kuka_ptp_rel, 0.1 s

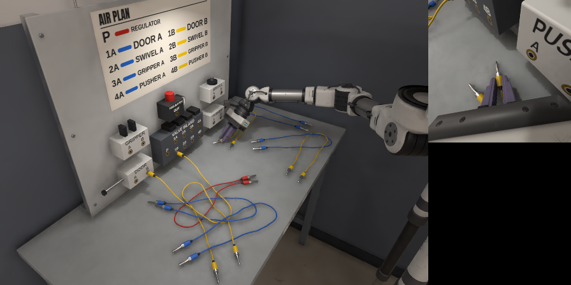R joints 59 78 -96 71 -63 58 -65, 867 -102 846, 27 59 -76, 90 -43 -1, 12. Torso joints 678. Base. Camera 288 804 1576, 47 -67 -57, -82 -57 0

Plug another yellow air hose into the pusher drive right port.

GRIP(0.2)
